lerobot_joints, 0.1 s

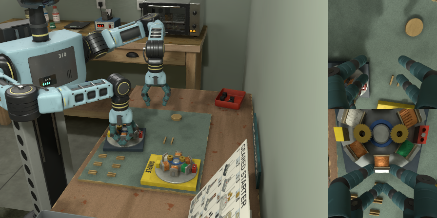R joints 88 8 -92 85 -91 87 -143, 435 52 64, -2 1 -100, 75 66 0, 19, tips 19 -18 130, 19 17 130, -19 5 130, -19 -4 131. L joints 127 68 -122 122 -78 85 91, 401 271 130, 0 0 -100, 75 67 0, 49, tips 18 33 131, 19 -32 131, -19 -33 131, -19 33 131. Torso joints 670. Base. Camera 1252 -618 733, -60 66 -46, 74 67 -1
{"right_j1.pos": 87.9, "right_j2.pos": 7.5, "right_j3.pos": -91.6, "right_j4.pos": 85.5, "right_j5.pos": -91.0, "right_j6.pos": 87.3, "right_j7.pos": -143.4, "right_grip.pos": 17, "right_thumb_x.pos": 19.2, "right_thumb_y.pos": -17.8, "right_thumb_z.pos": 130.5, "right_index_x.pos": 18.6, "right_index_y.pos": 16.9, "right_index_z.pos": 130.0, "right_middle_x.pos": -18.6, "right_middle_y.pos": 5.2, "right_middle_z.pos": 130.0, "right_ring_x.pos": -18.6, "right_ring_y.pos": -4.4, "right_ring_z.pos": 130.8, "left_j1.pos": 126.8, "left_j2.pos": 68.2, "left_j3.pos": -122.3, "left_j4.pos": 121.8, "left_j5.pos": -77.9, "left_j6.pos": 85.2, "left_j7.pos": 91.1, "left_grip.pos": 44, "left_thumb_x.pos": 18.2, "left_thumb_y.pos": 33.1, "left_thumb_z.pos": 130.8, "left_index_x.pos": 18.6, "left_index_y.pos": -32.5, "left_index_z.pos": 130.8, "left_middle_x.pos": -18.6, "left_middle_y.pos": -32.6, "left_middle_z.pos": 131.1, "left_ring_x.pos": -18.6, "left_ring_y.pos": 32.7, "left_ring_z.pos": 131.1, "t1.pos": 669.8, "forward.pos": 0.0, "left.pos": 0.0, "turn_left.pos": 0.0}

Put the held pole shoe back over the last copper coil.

{"right_j1.pos": 88.0, "right_j2.pos": 7.5, "right_j3.pos": -91.6, "right_j4.pos": 85.4, "right_j5.pos": -91.0, "right_j6.pos": 87.4, "right_j7.pos": -143.5, "right_grip.pos": 19, "right_thumb_x.pos": 19.2, "right_thumb_y.pos": -20.7, "right_thumb_z.pos": 130.5, "right_index_x.pos": 18.6, "right_index_y.pos": 20.0, "right_index_z.pos": 130.0, "right_middle_x.pos": -18.6, "right_middle_y.pos": 8.2, "right_middle_z.pos": 130.0, "right_ring_x.pos": -18.6, "right_ring_y.pos": -7.4, "right_ring_z.pos": 130.8, "left_j1.pos": 126.7, "left_j2.pos": 68.1, "left_j3.pos": -122.3, "left_j4.pos": 121.7, "left_j5.pos": -77.9, "left_j6.pos": 85.2, "left_j7.pos": 91.1, "left_grip.pos": 44, "left_thumb_x.pos": 18.1, "left_thumb_y.pos": 33.1, "left_thumb_z.pos": 130.8, "left_index_x.pos": 18.6, "left_index_y.pos": -32.7, "left_index_z.pos": 130.6, "left_middle_x.pos": -18.6, "left_middle_y.pos": -32.6, "left_middle_z.pos": 130.6, "left_ring_x.pos": -18.6, "left_ring_y.pos": 33.3, "left_ring_z.pos": 130.6, "t1.pos": 669.7, "forward.pos": 0.0, "left.pos": -0.1, "turn_left.pos": 0.0}
